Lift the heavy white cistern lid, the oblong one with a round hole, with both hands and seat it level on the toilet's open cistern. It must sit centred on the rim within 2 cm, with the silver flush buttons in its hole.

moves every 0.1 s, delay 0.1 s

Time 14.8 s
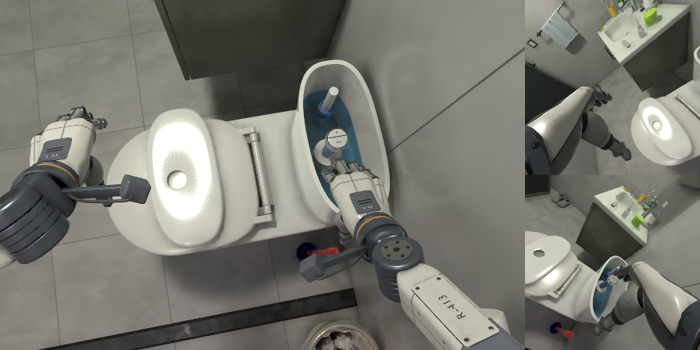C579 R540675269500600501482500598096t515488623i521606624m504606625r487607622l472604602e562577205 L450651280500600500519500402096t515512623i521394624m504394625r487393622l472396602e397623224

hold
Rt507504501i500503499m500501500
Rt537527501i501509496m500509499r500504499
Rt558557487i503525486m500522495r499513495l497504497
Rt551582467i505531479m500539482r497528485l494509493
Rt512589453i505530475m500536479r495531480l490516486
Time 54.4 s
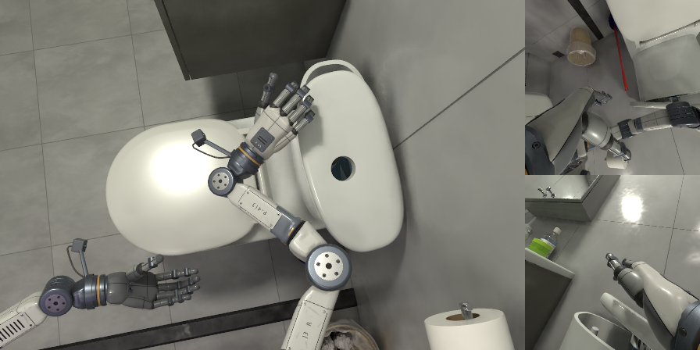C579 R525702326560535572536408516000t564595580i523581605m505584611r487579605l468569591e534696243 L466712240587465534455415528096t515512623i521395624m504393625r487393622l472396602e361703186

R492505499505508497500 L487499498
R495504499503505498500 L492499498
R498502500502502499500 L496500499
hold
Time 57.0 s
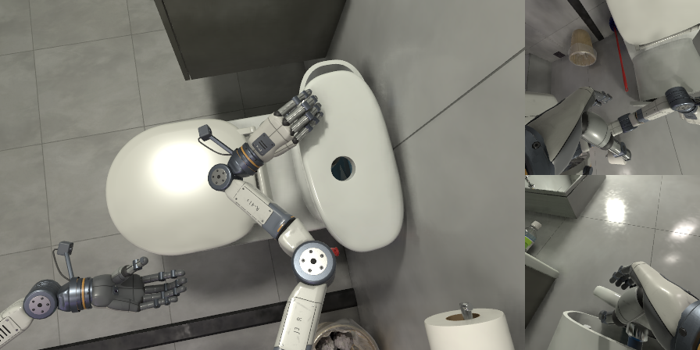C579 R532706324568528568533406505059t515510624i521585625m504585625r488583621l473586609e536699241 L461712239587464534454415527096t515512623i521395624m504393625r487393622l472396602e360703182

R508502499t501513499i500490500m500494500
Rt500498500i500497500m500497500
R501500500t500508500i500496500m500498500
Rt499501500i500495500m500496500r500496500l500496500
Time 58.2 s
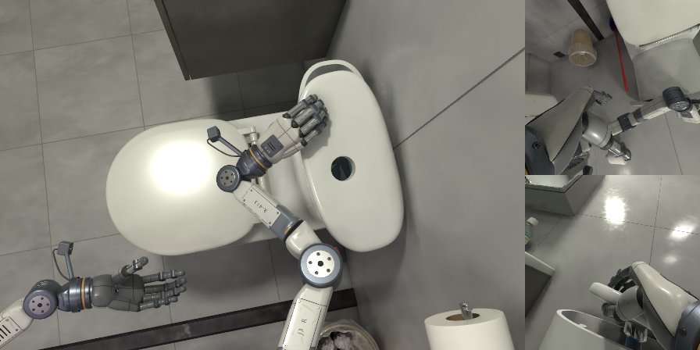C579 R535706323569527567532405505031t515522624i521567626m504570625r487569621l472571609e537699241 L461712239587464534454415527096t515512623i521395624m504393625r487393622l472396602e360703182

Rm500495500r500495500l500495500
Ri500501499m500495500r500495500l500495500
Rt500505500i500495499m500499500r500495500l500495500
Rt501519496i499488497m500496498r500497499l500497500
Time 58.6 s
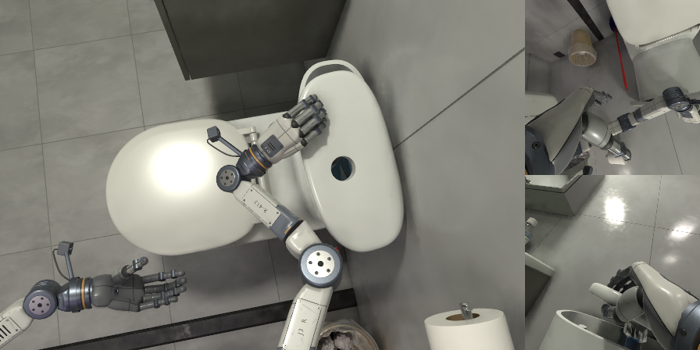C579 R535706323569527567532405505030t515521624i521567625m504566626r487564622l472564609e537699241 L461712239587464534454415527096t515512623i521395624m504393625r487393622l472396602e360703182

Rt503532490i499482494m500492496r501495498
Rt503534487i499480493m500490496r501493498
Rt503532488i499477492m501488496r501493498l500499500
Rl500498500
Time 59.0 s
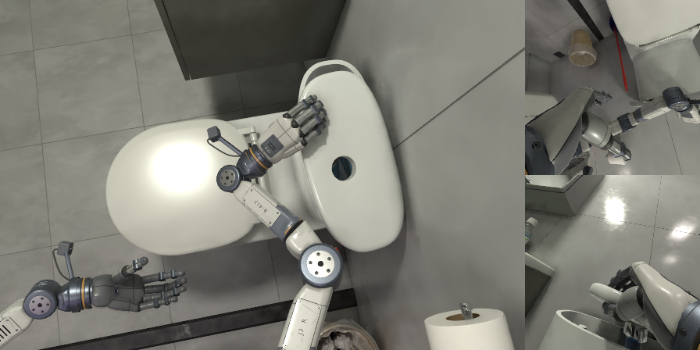C579 R535706323569527567532405505024t515527623i521565625m503566625r487564622l472562609e537699241 L461712239587464534454415527096t515512623i521395624m504393625r487393622l472396602e360703182

Rr501492497
R499501500
hold
R499497501
R500494502e501493501
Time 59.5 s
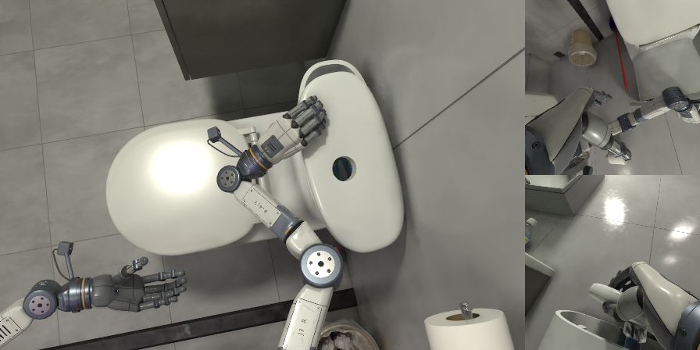C579 R535706323569526567532405505023t515526624i520565626m504565625r488563622l472561609e537699241 L461712239587464534454415527096t515512623i521395624m504393625r487393622l472396602e360703182

R500490502
R500488502t504533487m500490496r500495498
R499486502
R499484503t505535487i501482493m500494497r500498499 L500500500
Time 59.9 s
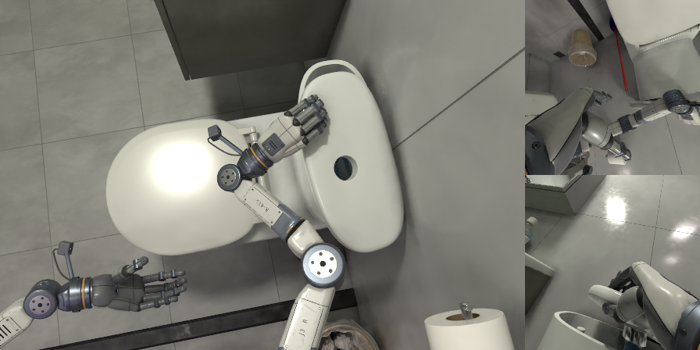C579 R536704324569528567532406506023t514524624i519562625m504562625r488560620l472560609e538697241 L461712239587464534455415527096t515512623i521395624m504393625r487393622l472396602e359703182

R499484506
R499487510502499500500
R498489512501498500500
R498490513
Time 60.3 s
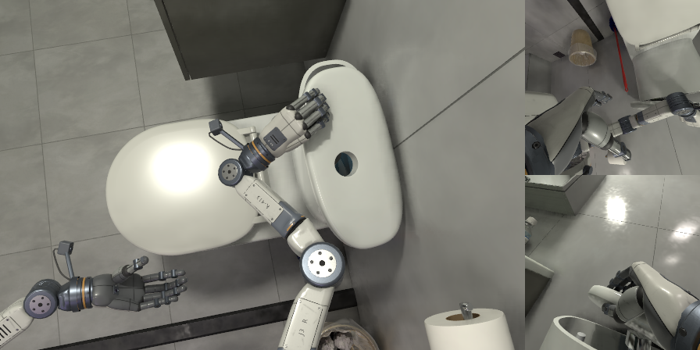C579 R537702327569528567533406507023t515523624i521562625m504561624r488559620l472560609e537696242 L462712239587464534455415527096t515512623i521395624m504393625r487393622l472396602e360703182

R498491513t504536486m500496498r500500501
R498491513502498500500
R499491513
R498491514r500498500
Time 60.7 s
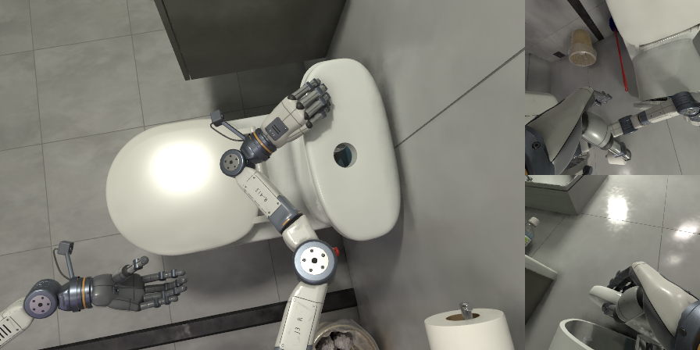C579 R538702332568528567533406506023t515523624i521562625m504561624r488560621l472560609e533697243 L462712239587464534455415527096t515512623i521395624m504393625r487393622l472396602e360703182

R498491514
R498491514
R499491513501498500500
R498491512
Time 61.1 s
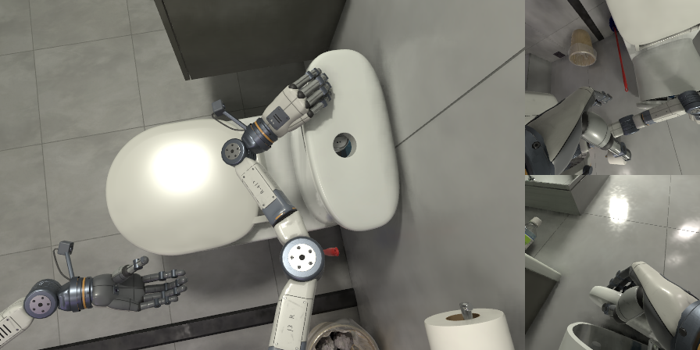C579 R538702338568528568533406507023t514523624i521561625m504561624r488560621l472560609e527698244 L462712239587464534455415527096t515512623i521395624m504393625r487393622l472396602e360703182

R498488508
hold
hold
hold
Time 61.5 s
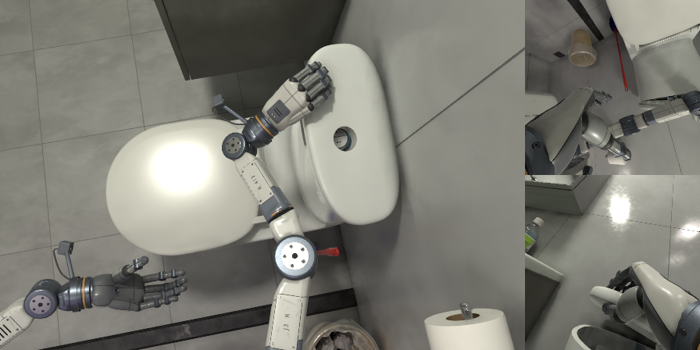C579 R538702340567529568533406507023t514523624i521561625m504561624r488560621l472560609e525698245 L462712239587464534455415527096t515512623i521395624m504393625r487393622l472396602e360703182

R498493503501498499500
R498495505t506537486m501497499r500497499
R498497505500498499500
R498496505
R498496505500499499500
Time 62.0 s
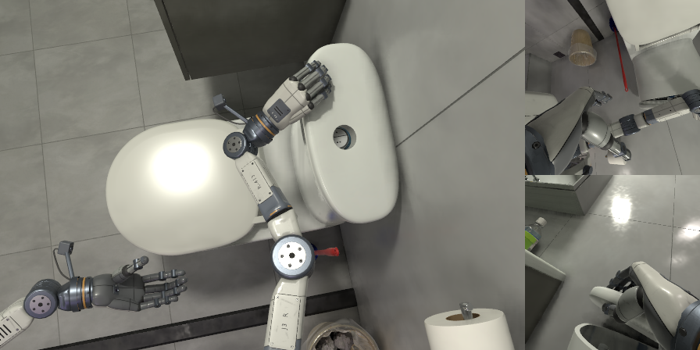C579 R538704341567529568532406509023t514523624i521561625m504561624r487559621l472560609e523699245 L462712239587464534455415527096t515512623i521395624m504393625r487393622l472396602e360703182

R498496504499499499500
R497497503
R497497502500499500500
R497497502500498500500
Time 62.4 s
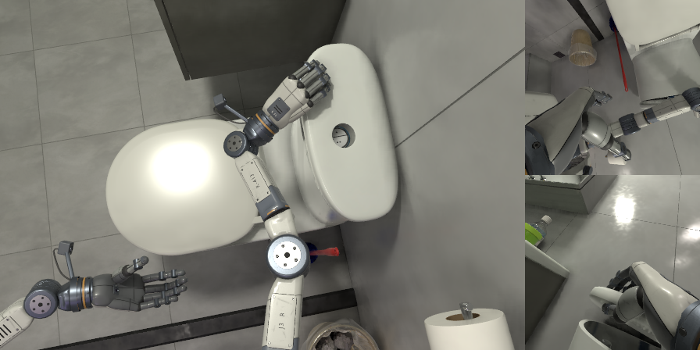C579 R538706343567531568532406511023t514523624i521561625m505561624r487559621l472560609e521700245 L462712239587464534455415527096t515512623i521395624m504393625r487393622l472396602e360703182

R497497502500498499500
R497497501499498499500
R497498501m500497500
R498498501500499500500t507537486
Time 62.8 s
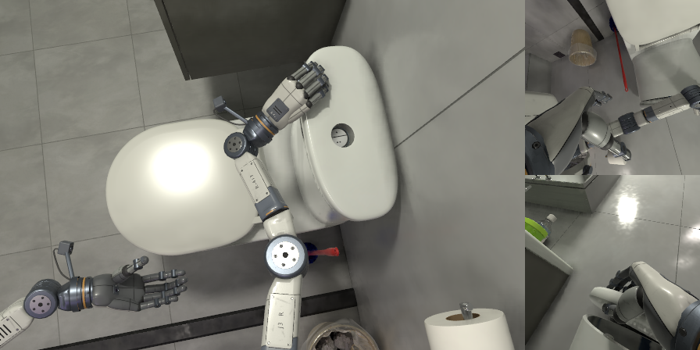C579 R537709343566533568531406515023t514523624i521561625m505561624r487559621l472560609e521701245 L462712239587464534455415527096t515512623i521395624m504393625r487393622l472396602e360703182

R498498501500499500500t507537485
R498496501500499500500
hold
Rt508537485
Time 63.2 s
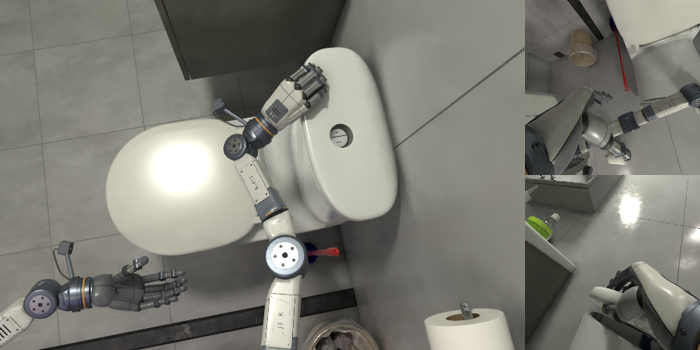C579 R537711343566533568531406516023t514523624i522561625m504561625r487560621l472560609e521701245 L462712239587464534455415527096t515512623i521395624m504393625r487393622l472396602e360703182

hold
R499496502t506528492i499487495m500498499r500498500
R500497501t502510498i500495499m500499500r500499500
Rt500499500i500501500m500501500r500501500l500501500
R500496500t500498499i500504500m500504500r500503500l500504500
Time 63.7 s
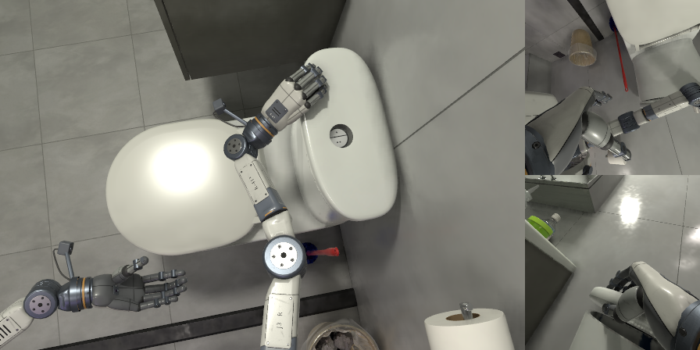C579 R537711343565533568531406516025t514521624i522560625m504561625r487560621l472560609e521702245 L462712239587464534454415527096t515512623i521395624m504393625r487393622l472396602e360703182

R500495499t500503499i500503500m500502500r500502500l500502500
R500497499t500505499i500504500m500503500r500503500l500503500
R500499499t501504500i500508500m500508500r500510500l500512500
R499500500499499500500t501507500r500510500l500510500
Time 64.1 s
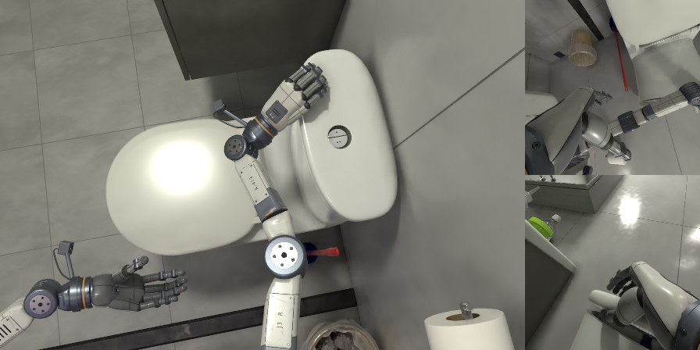C579 R537712343565532569531406515037t514512624i522564625m504565625r487563621l472564609e520702245 L461712239587464534454415527096t515512623i521395624m504393625r487393622l472396602e360703182

R498500500t501510500i500507500m500507500r500509500l500510500
R497501500499499501500t501513500
R496501500t501509500i499500500m500500501r500498500l501499500
R495501500500498501500t501509500i499497500m500498500r500494500l501494500
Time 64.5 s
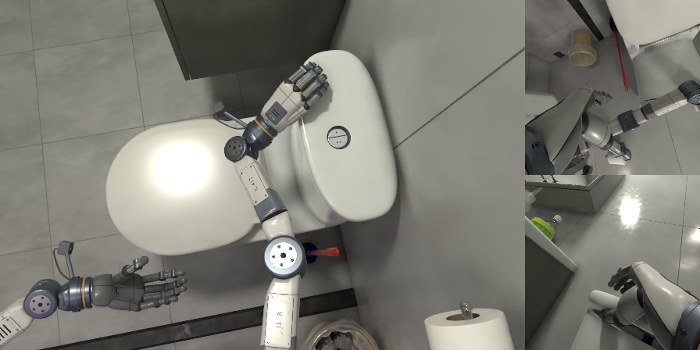C579 R536713343565532569530406515044t514514624i522572625m504573625r487573621l472575609e520703244 L461712239587464534455415527096t515512623i521395624m504393625r487393622l472396602e360703182

R494501500t502508500i499496500
R494501501t502505501i500504501m500503500r500505500l500505500
R494502501499499501500i500506500m500505500r500508500l500508500
R494503501499498501500t504503500
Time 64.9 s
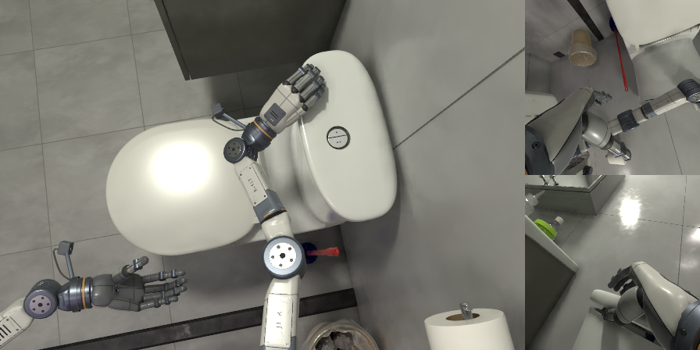C579 R535714343564531570529406515040t512517624i521572626m504573625r487571622l473573610e520704244 L462712239587464534455415527096t515512623i521395624m504393625r487393622l472396602e360703182

R494503501t505502500i500503500m500503500r500504500l500504500
R494504501t506501500
R493505501t507499500i500502500r500502500
R493506501499498502500t508498501m500501500
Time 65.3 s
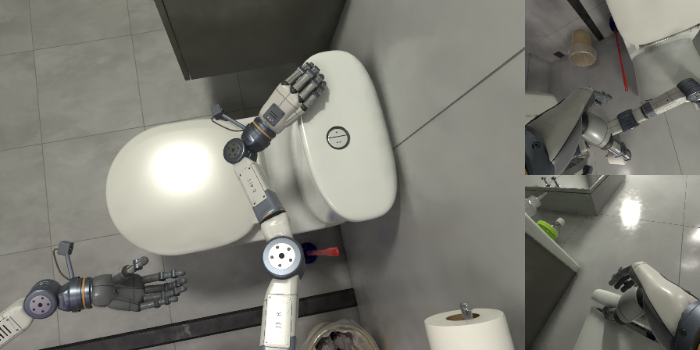C579 R535714343563531571529406515042t511520624i521577625m504577625r487577622l473579610e519704244 L461712239587464534454415527096t515512623i521395624m504393625r487393622l472396602e360703182

R492507501t509496501i500502500m500502500r500502500l500502500
R492508501t510494501
R490509501t511491501i500502500m500503500r500502500l500503500
R488509502t512489501m500502500
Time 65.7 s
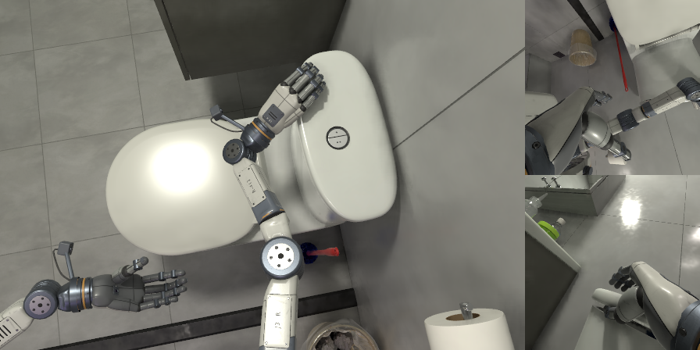C579 R534715343563531571530406515041t511522624i521578625m504578625r487579621l473581610e519704244 L461712239587464534454415527096t515512623i521395624m504393625r487393622l472396602e360703182

R487510502t512487501
R489509501t512485501
Rt509487500
Rt497500500
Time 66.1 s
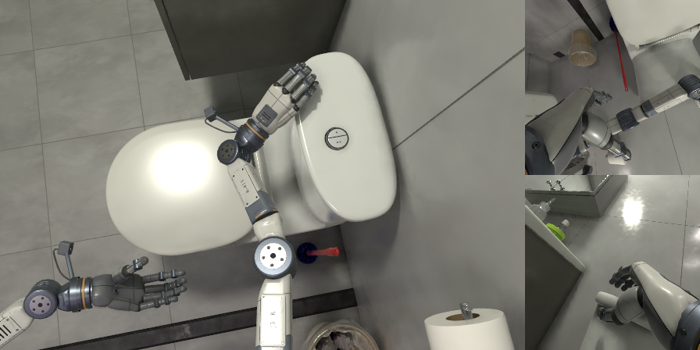C579 R530717344562532572530406517055t523509625i521580625m504580625r487580621l473583610e516705244 L461712239587464534454415527096t515512623i521395624m504393625r487393622l472396602e360703182

Rt492505500
Rt492506500
hold
R500502500
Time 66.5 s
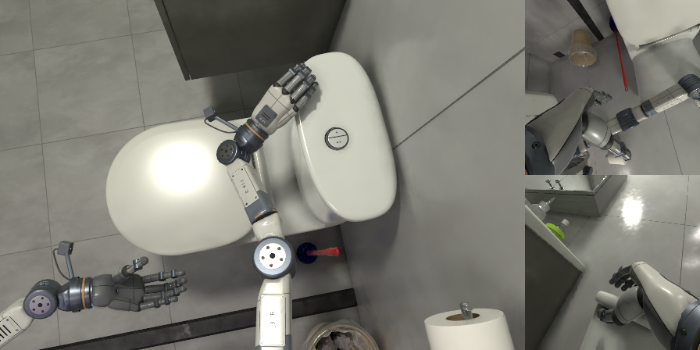C579 R530717344562533572530406517052t516512625i521580625m504580625r487580621l473583610e516705244 L461712239587464534454415527096t515512623i521395624m504393625r487393622l472396602e360703182

Rt499501500
hold
hold
R494499496t500489500i500512500m500512500r501513500l501507499
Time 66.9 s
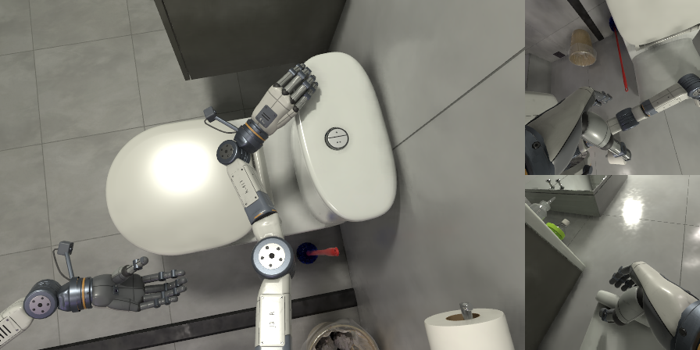C579 R530718344562533572530406517051t515513625i521580625m504580625r487580621l473583610e515706244 L461712239587464534454415527096t515512623i521395624m504393625r487393622l472396602e360703182

R487497491l501508499e508494501
R481495487e508492501
R477494485r500503500l500503499
R475495484l499503499
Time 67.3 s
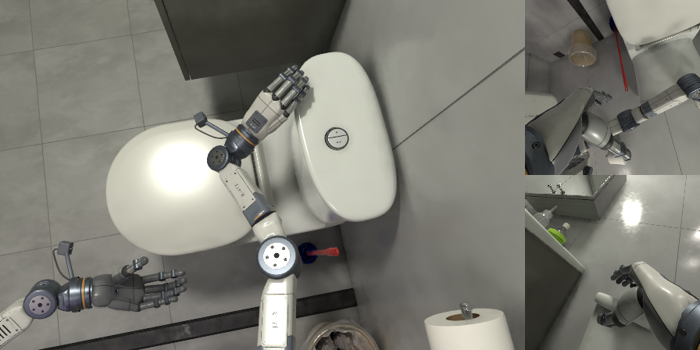C579 R522716339561533572530406517073t515503625i521591625m504592625r488592622l473591609e519703244 L461712239587464534454415527096t515512623i521395624m504393625r487393622l472396602e360703182

R475494484t500499500
R475494484
R477494485
R481496487
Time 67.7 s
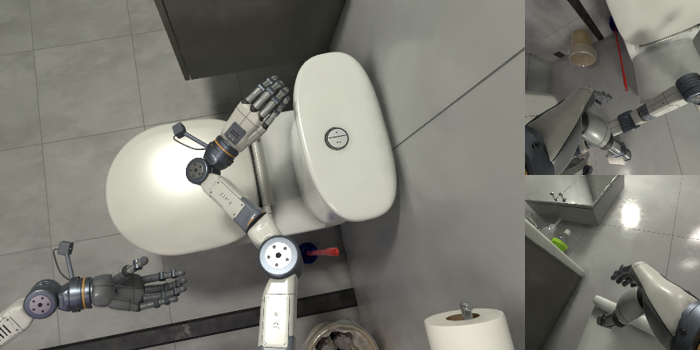C579 R512714332562533572530406517074t515502625i521591625m504592625r488592622l472593608e518703245 L461712239587464534454415527096t515512623i521395624m504393625r487393622l472396602e360703182

R485497491
R492498495
hold
R500500500
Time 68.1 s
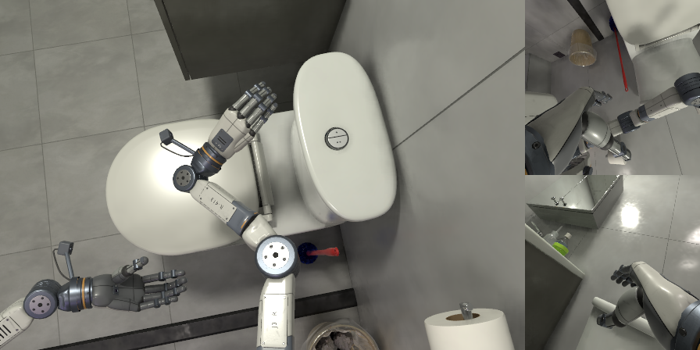C579 R508713329562533572530406517075t515502625i521591625m504592625r488592622l472594608e517702245 L461712239587464534454415527096t515512623i521395624m504393625r487393622l472396602e360703182

hold
hold
hold
hold
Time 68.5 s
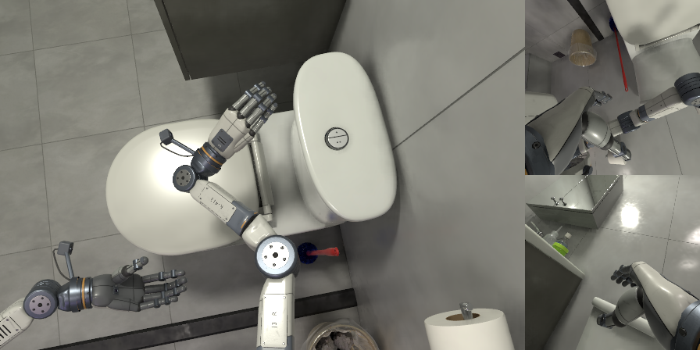C579 R508713329562533572530406517075t515502625i521591625m504592625r488592622l472594608e517702245 L461712239587464534454415527096t515512623i521395624m504393625r487393622l472396602e360703182

hold
hold
hold
hold
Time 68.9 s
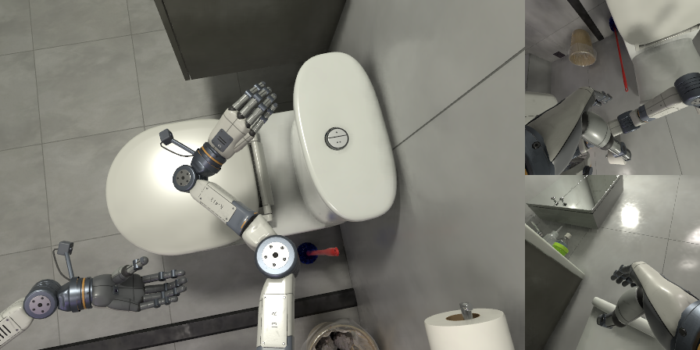C579 R508713329562533572530406517075t515502625i521591625m504592625r488592622l472594608e517702245 L461712239587464534454415527096t515512623i521395624m504393625r487393622l472396602e360703182

done
